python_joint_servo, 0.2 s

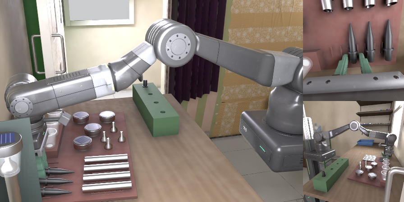R joints -11 82 17 1 85 11, 807 85 28, -9 0 -100, 0 100 0, 28. Torso joints 455. Camera 628 818 527, -14 -91 -39, -99 14 1
arm.servo_j([-0.195, 1.435, 0.303, 0.016, 1.486, 0.190])
arm.gripper.move(0.028)
torso.move(0.455)

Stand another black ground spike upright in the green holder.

arm.gripper.move(0.000)
